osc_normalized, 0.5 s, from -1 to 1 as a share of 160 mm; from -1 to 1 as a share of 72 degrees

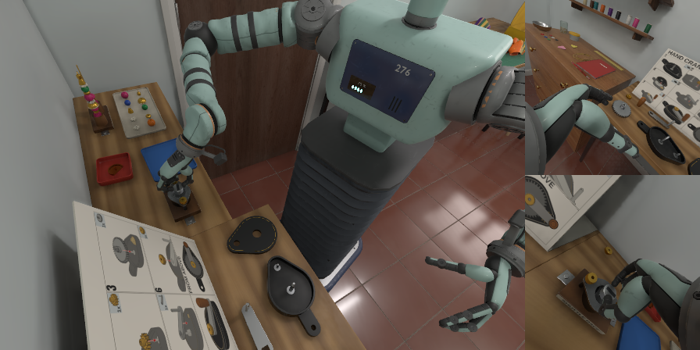R 521 -228 60, -1 0 -100, 97 -26 -1, 11, tips 14 23 91, 14 56 92, 5 38 53. L 340 323 154, 54 -71 -45, -72 -67 19, 81, tips 13 10 103, 18 -89 104, 3 -89 105. Base. Camera 682 184 601, -50 -42 -76, -71 70 8

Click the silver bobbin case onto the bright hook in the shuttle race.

[0.002, -0.009, 0.001, 0.000, 0.000, 0.000, 1.00, 0.000, 0.000, 0.000, 0.000, 0.000, 0.000, 0.000, 0.000, 0.000, 0.000, 0.000, 0.000, 0.000, 0.000, 0.000, -1.00, 0.000, 0.000, 0.000, 0.000, 0.000, 0.000, 0.000, 0.000, 0.000, 0.000, 0.000, 0.000]
